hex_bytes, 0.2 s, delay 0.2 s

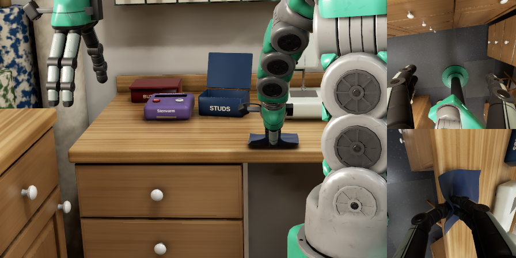R 182 501 1483, 6 82 57, 9 -57 81, 0, tips 0 -7 147, 12 6 148, -12 5 147. L -183 220 949, 0 100 0, 27 0 96, 126, tips 0 75 145, 12 -74 147, -12 -74 147. Camera 530, -1 30 95, 100 4 0

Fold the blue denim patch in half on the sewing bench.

8109027C8A61807807FFF8007F280880081180780080C809800800800800800800000800800800800800800800800800
